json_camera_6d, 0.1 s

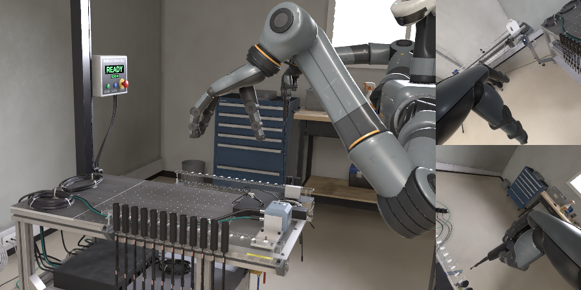R 280 -195 1809, -5 98 22, -7 -22 97, 17, tips 16 29 123, 25 63 124, 6 62 124, -14 42 56. L 21 -25 848, -3 98 21, 97 8 -21, 96, tips 17 13 122, 29 -106 123, 6 -107 125, -18 -107 121. Base. Camera 570, 3 -98 -21
{"right": {"position": [0.280, -0.195, 1.809], "rotation": [-0.996, -0.032, -0.078, -0.069, -0.219, 0.973], "gripper": 0.017, "thumb": [0.016, 0.029, 0.123], "index": [0.025, 0.063, 0.124], "middle": [0.006, 0.062, 0.124], "ring": [-0.014, 0.042, 0.056]}, "left": {"position": [0.021, -0.025, 0.848], "rotation": [0.225, -0.201, 0.953, 0.974, 0.079, -0.213], "gripper": 0.096, "thumb": [0.017, 0.013, 0.122], "index": [0.029, -0.106, 0.123], "middle": [0.006, -0.107, 0.125], "ring": [-0.018, -0.107, 0.121]}, "base": [0.000, 0.000, 0.000]}

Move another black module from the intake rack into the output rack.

{"right": {"position": [0.288, -0.147, 1.831], "rotation": [-0.998, -0.049, 0.034, 0.044, -0.221, 0.974], "gripper": 0.002, "thumb": [0.020, 0.053, 0.115], "index": [0.024, 0.048, 0.119], "middle": [0.006, 0.051, 0.119], "ring": [-0.013, 0.042, 0.056]}, "left": {"position": [0.021, -0.025, 0.848], "rotation": [0.225, -0.201, 0.953, 0.974, 0.079, -0.213], "gripper": 0.096, "thumb": [0.017, 0.013, 0.122], "index": [0.029, -0.106, 0.123], "middle": [0.006, -0.107, 0.125], "ring": [-0.018, -0.107, 0.121]}, "base": [0.000, 0.000, 0.000]}
